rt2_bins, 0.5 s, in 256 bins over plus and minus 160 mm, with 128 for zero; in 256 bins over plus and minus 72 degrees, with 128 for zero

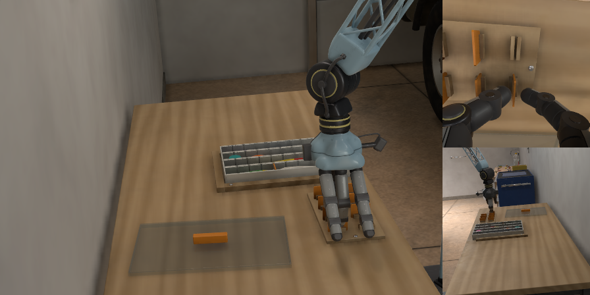R 600 193 51, 3 9 -100, 38 92 9, 12, tips 0 -19 176, 30 123 159, 0 16 178, -30 123 158. Camera 1319 1208 723, -39 -84 -38, -89 45 -7

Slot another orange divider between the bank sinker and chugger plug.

0 128 128 126 128 128 128 237 128 130 128 128 128 128 128 126 128 128 128 128
